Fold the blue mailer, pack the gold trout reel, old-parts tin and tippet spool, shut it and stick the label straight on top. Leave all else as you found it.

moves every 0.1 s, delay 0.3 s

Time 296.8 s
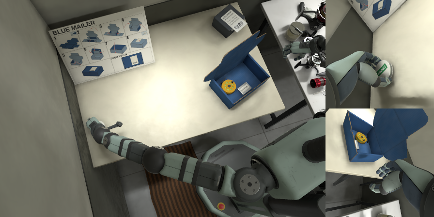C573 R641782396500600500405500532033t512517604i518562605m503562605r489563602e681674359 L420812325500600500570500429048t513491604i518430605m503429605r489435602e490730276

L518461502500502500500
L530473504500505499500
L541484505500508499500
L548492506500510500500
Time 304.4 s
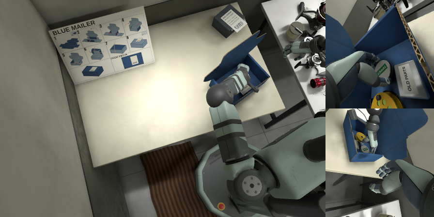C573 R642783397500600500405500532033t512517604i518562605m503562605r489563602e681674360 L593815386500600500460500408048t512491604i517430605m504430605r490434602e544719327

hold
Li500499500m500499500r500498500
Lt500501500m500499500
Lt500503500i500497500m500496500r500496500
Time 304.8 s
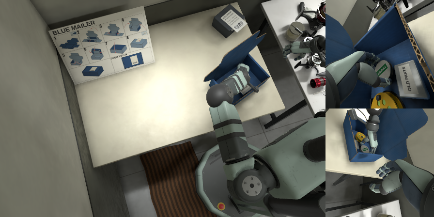C573 R642783397500600500405500532033t512517604i518562605m503562605r489563602e681674360 L593815386500600500460500408052t512493605i518428605m504429605r490434602e544719327

Lt500508500i499493500m500492500r500491500
Lt500509500i500491500m500490500r500487500
Lt500506500i500495500m500494500
Lm500499500
hold
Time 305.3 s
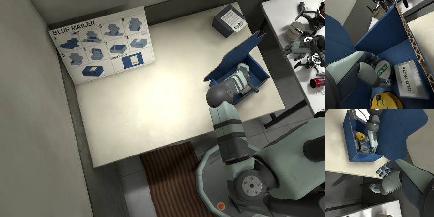C573 R642783397500600500405500532033t512517604i518562605m503562605r489563602e681674360 L593815386500600500460500408059t512496605i518424605m504424605r490429602e544719327

hold
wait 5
L501476499t500498500i500503500m500503500r500502500
L501453499t500495500i500507500m500506500r500505500
L501443498500501500500t500492500i500509500m500509500r500508500
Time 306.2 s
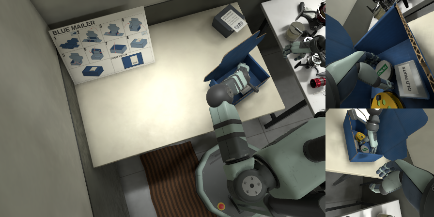C573 R642783397500600500405500532033t512517604i518562605m503562605r489563602e681674360 L593815386500600500460500408070t512502605i518419605m504420605r489419602e544719327

L500446496499500499500t500490500i500510500m500510500r500510500
L492453490499497497500t500489500i500511500m500511500r500511500
L483461482499494496500t500490500i500505500m500505500r500505500e474474483
L473470472498491494500t500497500i500504500m500504500r500505500
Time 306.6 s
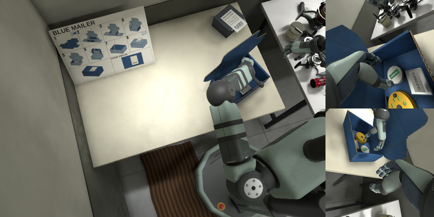C573 R642783397500600500405500531033t512517604i518562605m503562605r489563602e681674360 L594796386500600500459500409056t513496605i518427605m504427605r490425602e543707325

L466477465498488492500t500497500i500502500m500503500r500504500
L463480462498487492500m500501500r500503500
L464480461498487492500t501491499i500506500m500502500
L464480462498487492500t500499500i500501500m500501500
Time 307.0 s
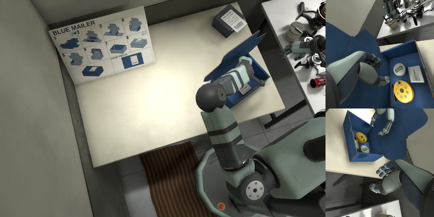C573 R642783397500600500405500531033t512517604i518562605m503562605r489563602e681674360 L585781378507600498469501405039t513487605i518435605m504435605r490434602e532694317

L464480462497487492500i500499500
L464481462497487492500e464494451
L463481464498487491500
L461483469498487491500
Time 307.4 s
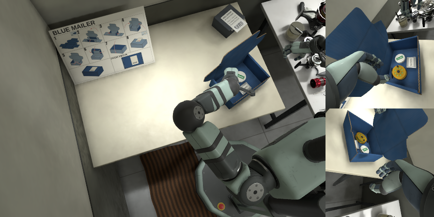C573 R642782397500600500405500532033t512517604i518562605m503562605r489563602e681674360 L570773362519598499489501401032t513483604i518439605m504437605r490436602e514687302

L459486477498487492500
L457490487499488492500
L453494497500487492500
L450497506501487492500
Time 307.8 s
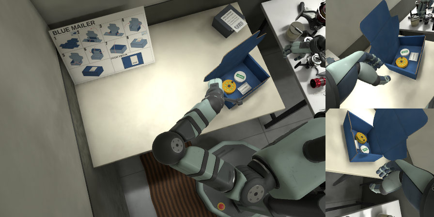C573 R641782396500600500405500531033t512517604i518562605m503562605r489563602e681674360 L553765348532595501509498400035t513485605i518437605m504437605r490436602e500686279

L448499513502487492500
L448500516502487492500
L448501516502487493500
L448500516502487493500
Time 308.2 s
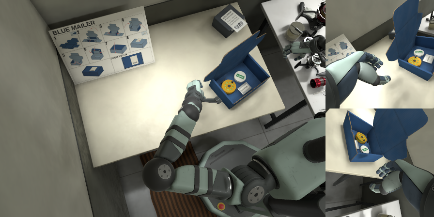C573 R642782396500600500405500532033t512517604i518562605m503562605r489563602e681674360 L533762349543590508527496404035t513485605i518437605m504437605r490436602e493692262

L451500514502487493500e496512500
L470500508502492495500e497510501
L490500502
hold
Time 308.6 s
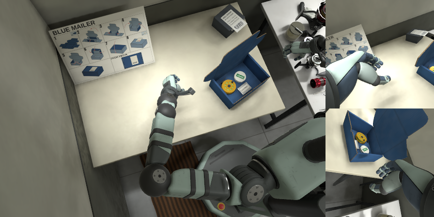C573 R641782396500600500405500532033t512517604i518562605m503562605r489563602e681674360 L511763357550584520545494411035t513485605i518437605m504437605r490436602e490697258

hold
hold
hold
L501499500
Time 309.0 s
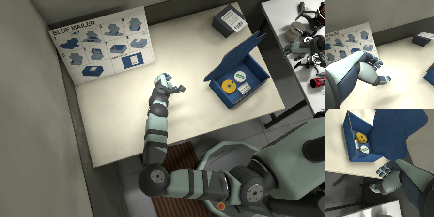C573 R641782396500600500405500532033t512517604i518562605m503562605r489563602e681674360 L506763359552582523549494413035t513485605i518437605m504437605r490436602e490700258

hold
hold
hold
B498498500
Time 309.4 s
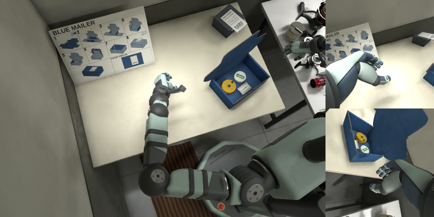C573 R641782396500600500405500532033t512517604i518562605m503562605r489563602e681674360 L506763359552582523549494413035t513485605i518437605m504437605r490436602e490700258

B491492502
B482483504
B473474506
L507496498500499501500 B465466508
B458460509
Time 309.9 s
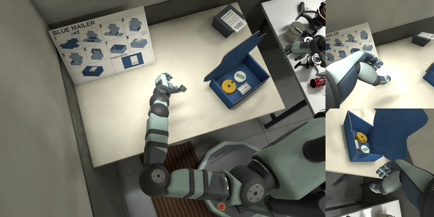C573 R642783396500600500405500531033t512517604i518562605m503562605r489563602e683674359 L507763358552582523549494413035t513485605i518437605m504437605r490436602e492700257

B455457510
B454456510
B455457510
B458460509
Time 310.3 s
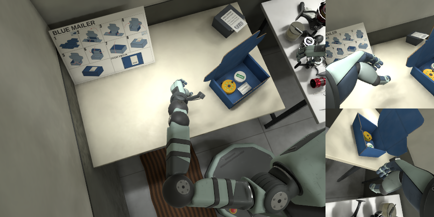C573 R659782391500600500404500529033t512517604i518562605m503562605r489563602e700674356 L525762351551583525551494414035t513485605i518437605m504437605r490436602e511699249

B463464508
B470470507
B478478505
B487488503
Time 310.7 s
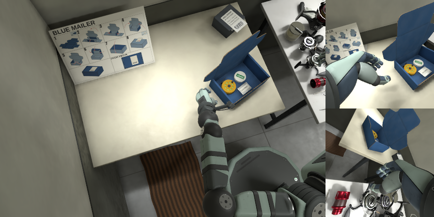C573 R682782386500600500404500526033t512517604i518562605m503562605r489563602e723674352 L549762341550583526554494416035t513485605i518437605m504437605r490436602e537700240

hold
hold
hold
hold
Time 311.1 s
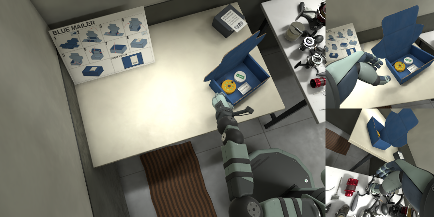C573 R694783384500600500403500525033t512517604i518562605m503562605r489563602e736675350 L562762337549583527555494417035t513485605i518437605m504437605r490436602e552700236

hold
hold
hold
hold
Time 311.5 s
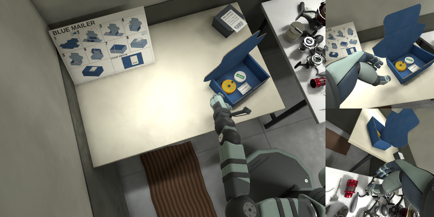C573 R693782384500600500403500525033t512517604i518562605m503562605r489563602e736674350 L560763337550583527555494417035t513485605i518437605m504437605r490436602e552700235

R481493509496505501500t500499500i500501500m500501500r500501500 L487498512
R463487519492509502500 L476494526
R455485523491511503500t500499500 L471493532
R455485523491512503500 L471495532
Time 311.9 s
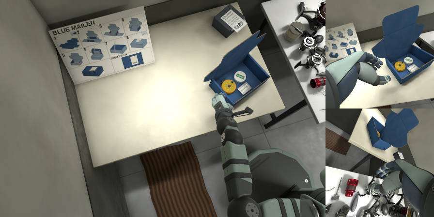C573 R693782384500600500403500525033t512517604i518562605m503562605r489563602e736674350 L561763337549583527555494417035t513485605i518437605m504437605r490436602e552700235

R457484522491511503500 L472493531
R457484521491511504500 L473492529
R457484521491511504500 L473492529
R457485522491512504500 L474494528
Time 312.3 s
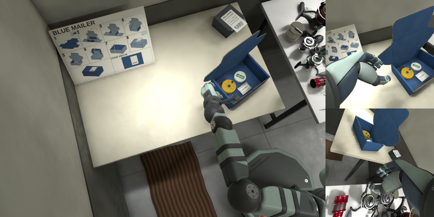C573 R676777393495599488408501539035t512516604i518563605m503563605r489564602e728675354 L549761350550583526555493417035t513485605i518437605m504437605r490436602e553698249

R457485522492512504500 L483496518
R457485522492511505500 L494498506
R457484520492511506500
R457484520493511507500
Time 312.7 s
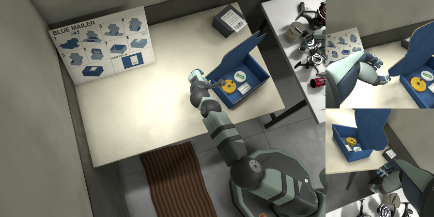C573 R657770402487596475416503554035t512516604i518563605m503563605r489564602e719679359 L538758363550582526555493417035t513485605i518437605m504437605r490436602e557701265

R457484521493512507500
R457485522493512506500
R457486522493511506500
R459487519493510506500
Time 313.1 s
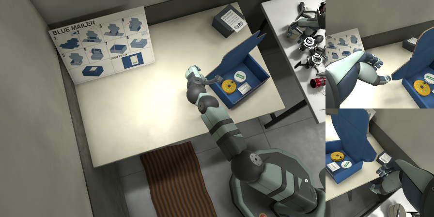C573 R638763412475591466425504566035t512516604i518563605m503563605r489564602e709685364 L536758365550583527555494417035t513485605i518437605m504437605r490436602e558702267

R475491511496507504500
R492496502499503502500
hold
hold
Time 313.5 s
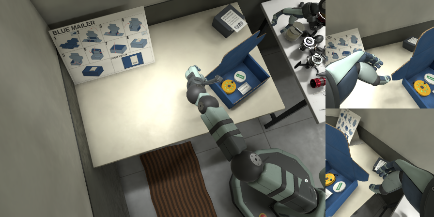C573 R619757422461584461437506577035t512516604i518563605m503563605r489564602e697694367 L536758365550583527555494417035t513485605i518437605m504437605r490436602e558702267

R502499499
hold
hold
R502499499
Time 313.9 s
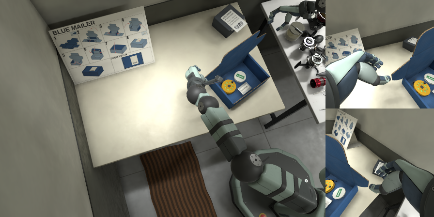C573 R616756423459583462439506579035t512516604i518563605m503563605r489564602e696695367 L536757365550583527555494417035t513485605i518437605m504437605r490436602e558702267

R502499499
hold
hold
hold
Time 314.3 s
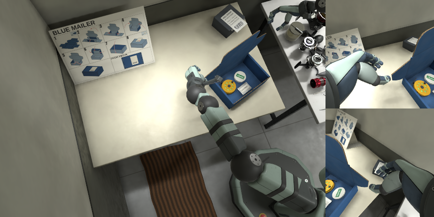C573 R616757423459583462439506579035t512516604i518563605m503563605r489564602e696695367 L536758365550583527555494417035t513485605i518437605m504437605r490436602e558702267

R495508494 L506508502
R490516490 L511517504500500501500
R489520490 L513520506
R490518491 L511518506
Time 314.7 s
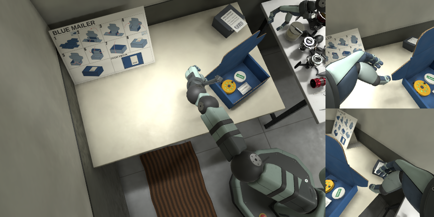C573 R616757423459583462439506579035t512516604i518563605m503563605r489564602e696695367 L536758365550583527555494417035t513485605i518437605m504437605r490436602e558702267

R491517491 L511517506
R492516492 L510515505
R496510494 L507509503501500500500
hold
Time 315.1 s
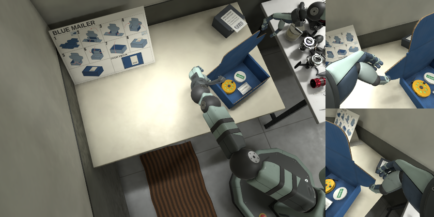C573 R611765419459583462439506579035t512516604i518563605m503563605r489564602e693698368 L541766368549583527555494417035t513485605i518437605m504437605r490436602e558705269

hold
hold
hold
hold
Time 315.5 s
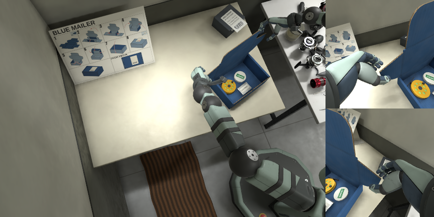C573 R609769418459583462439506579035t512516604i518563605m503563605r489564602e691700368 L543770370549583527555495417035t513485605i518437605m504437605r490436602e558707271

Rt500503500i500497500m500497500r500496500 Lt500496500i500503500m500503500r500504500
Rt500505500i500495500m500495500r500495500 Lt500495500i500505500m500504500r500505500
Ri500495500r500495500 Lt500495500m500504500r500505500
Rt500504500i500495500m500495500r500495500 Lt500495500i500505500m500504500r500505500
Rt500504500i500495500m500495500r500495500 Lt500495500i500505500m500504500r500505500
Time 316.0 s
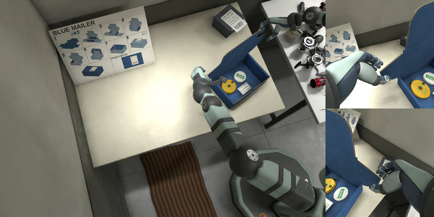C573 R610769418459583462439506579032t512517604i518561605m503562605r489562602e691700368 L543770369549583527555495417032t513483605i518438605m504439605r490438602e558707270

Ri500495500m500495500r500495500 Lt500495500i500505500m500504500r500505500
Rt500504500i500495500m500495500r500495500 Lt500495500i500505500m500504500r500505500
Rt500504500i500495500m500495500r500495500 Lt500495500i500505500m500504500r500505500
Rt500504500i500495500m500495500r500495500 Lt500495500i500505500m500504500r500505500
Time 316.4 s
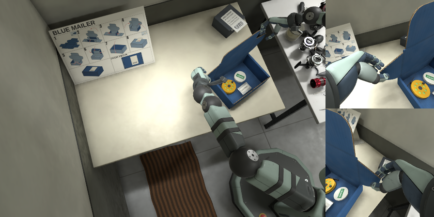C573 R610769418459583462439506579020t513522604i518555605m503555605r489555602e691700368 L543770369549583527555495417020t513477605i517445605m504444605r490444602e558707270

Rt500504500i500495500m500495500r500495500 Lt500495500i500505500m500504500r500506500
Rt500504500i500494500m500495500r500495500 Lt500495500i500505500m500504500r500506500
Rt500504500i500494500m500495500r500495500 Lt500494500i500505500m500504500r500506500
Rt500504500i500495499m500495500r500495500 Lt500494500i500506500m500504501
